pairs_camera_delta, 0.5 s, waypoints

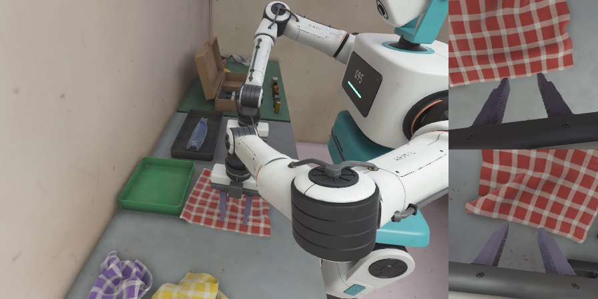R 67 55 887, -4 81 58, -99 -10 6, 54. L 28 190 707, -5 81 59, 98 15 -14, 51. Base. Camera 624, 4 -81 -58

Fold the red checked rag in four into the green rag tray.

R: position x=+1 y=+0 z=+0 rotation rx=+0.0 ry=+0.1 rz=-0.3 | L: position x=-4 y=+3 z=+4 rotation rx=+0.0 ry=+0.4 rz=-0.2 grip=+3 | base forward=+0 left=+0 turn_left=+0.0
